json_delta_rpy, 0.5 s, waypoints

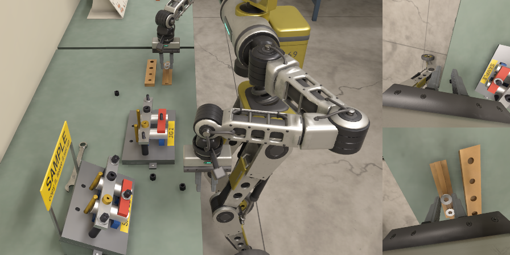R 288 -341 43, 1 0 -100, 100 -10 1, 27. L 240 450 173, 0 0 -100, 100 -10 0, 26. Base. Camera 355 1099 924, -9 -76 -65, -99 12 0

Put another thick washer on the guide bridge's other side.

{"right": {"position": {"x": 61.3, "y": 84.5, "z": 40.2}, "rotation": {"roll": 0.0, "pitch": 0.1, "yaw": 0.1}, "grip": 0.15}, "left": {"position": {"x": -0.3, "y": 0.1, "z": -0.1}}, "base": {"forward": -0.1, "left": 0.0, "turn_left": 0.0}}
